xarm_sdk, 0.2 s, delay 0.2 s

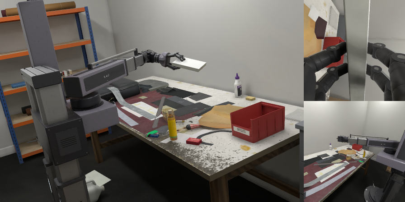R 746 175 344, 55 -81 -21, 11 -18 98, 13, tips 18 -14 146, 18 15 146, -18 15 146, -18 -15 145. Camera -327 -1371 667, 45 85 -28, 85 -50 -14
arm.set_servo_cartesian([745.7, 175.3, 343.6, 102.2, -0.6, 34.4])
arm.set_gripper_position(89)
arm.move_thumb(18.4, -14.4, 145.8)
arm.move_index(18.4, 14.9, 146.3)
arm.move_middle(-18.4, 14.6, 146.2)
arm.move_ring(-18.4, -14.6, 145.4)

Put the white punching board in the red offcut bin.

arm.set_servo_cartesian([779.9, 84.3, 326.9, 106.4, -0.6, 25.9])
arm.set_gripper_position(0)
arm.move_thumb(17.8, 11.9, 132.6)
arm.move_index(18.4, -25.0, 119.3)
arm.move_middle(-18.4, -24.3, 120.2)
arm.move_ring(-18.4, 21.6, 125.2)
